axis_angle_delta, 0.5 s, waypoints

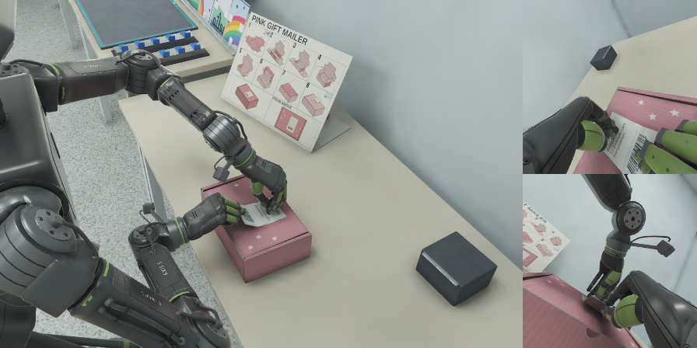R 431 -5 912, 83 1 -55, 55 0 83, 0, tips 17 40 124, 17 50 125, 6 45 63, -10 43 56, -22 42 51. L 506 -3 897, 1 0 -100, -83 55 -1, 0, tips 14 -48 121, 22 -48 125, 5 -49 124, -13 -51 122, -27 -53 109. Base. Camera 147 -746 1733, 31 68 -66, 91 -42 -1

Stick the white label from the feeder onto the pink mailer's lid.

right position: 0.0 0.0 0.0; thumb: 0.0 -0.4 0.0; index: 0.0 0.3 0.1; middle: 0.0 0.0 0.0; ring: 0.0 0.0 0.0; little: 0.0 0.0 0.0
left position: -0.2 0.1 -0.7; rotation: 0.61 0.79 -0.05 0.6; thumb: 0.0 0.5 0.1; index: 0.1 -0.2 0.1; middle: -0.2 -0.2 0.2; ring: 0.0 0.0 0.0; little: 0.0 0.0 0.0
